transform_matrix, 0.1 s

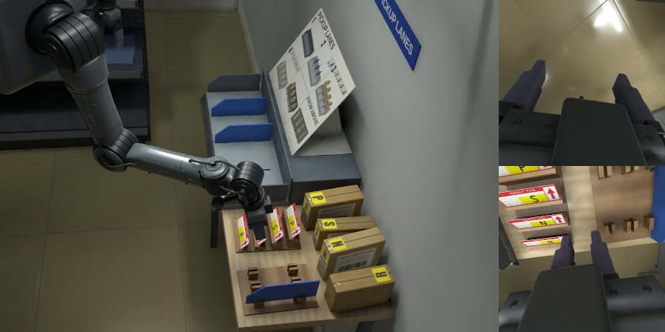R 256 -638 140, 17 -13 -98, -62 -78 0, 26. L 537 315 154, 0 0 -100, 0 -100 0, 94. Base. Camera -573 -1225 1397, 56 43 -71, 66 -75 7
right matrix: 0.763 -0.624 0.169 0.256 -0.609 -0.782 -0.134 -0.638 0.216 -0.001 -0.976 0.140; gripper: 0.026
left matrix: 1.000 0.000 0.001 0.537 0.000 -1.000 -0.001 0.315 0.001 0.001 -1.000 0.154; gripper: 0.094
base: 0.000 0.000 0.000

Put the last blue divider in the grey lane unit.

right matrix: 0.761 -0.624 0.177 0.225 -0.607 -0.782 -0.143 -0.678 0.228 0.001 -0.974 0.140
left matrix: 1.000 0.000 0.000 0.537 0.000 -1.000 0.000 0.315 0.000 0.000 -1.000 0.154
